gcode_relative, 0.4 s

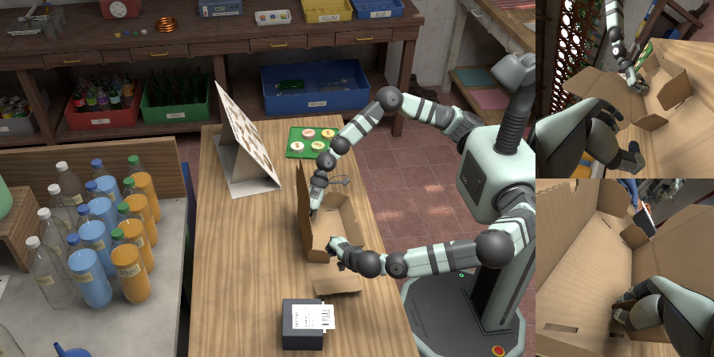R 624 -76 835, 14 -5 -99, 47 88 2, 0, tips 14 33 103, 18 43 104, 3 42 103, -10 41 101. L 603 194 935, 28 -28 -92, -22 91 -35, 25, tips 13 -13 90, 13 -66 92, 5 -37 63, -9 -33 56. Base. Camera 831 1120 2069, -4 -75 -65, -99 9 -5

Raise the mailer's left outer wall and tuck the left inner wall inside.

T2 G91 G1 X0.8 Y57.2 Z-56.6 A6.8 B1.6 C0.1 S25.3
